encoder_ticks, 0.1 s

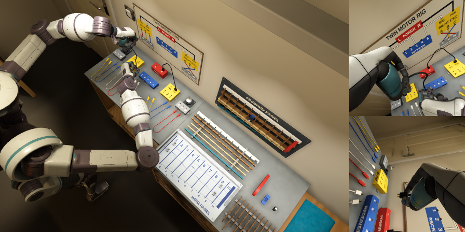R joints 84 40 -73 110 21 -31 -1, 786 37 152, 78 11 -61, 12 94 32, 2, tips 22 43 153, 24 75 154, 9 55 84. L joints 107 32 -66 102 54 -95 60, 787 48 341, 0 0 -100, -100 0 0, 0, tips 24 -49 134, 28 -67 135, 9 -56 79. Torso joints 468. Base. Camera 286 -821 1421, 30 31 -90, 70 -71 -1
2999,2502,1212,3302,2288,1693,2041,2,22,43,153,24,75,154,9,55,84,3270,2413,1302,3204,2667,971,2733,0,24,-49,134,28,-67,135,9,-56,79,468,0,0,2048

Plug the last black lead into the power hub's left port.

3042,2491,1170,3236,2346,1745,1999,0,23,53,150,26,66,152,9,55,80,3253,2413,1296,3183,2651,996,2718,1,26,-63,126,30,-54,129,9,-56,79,468,0,0,2048
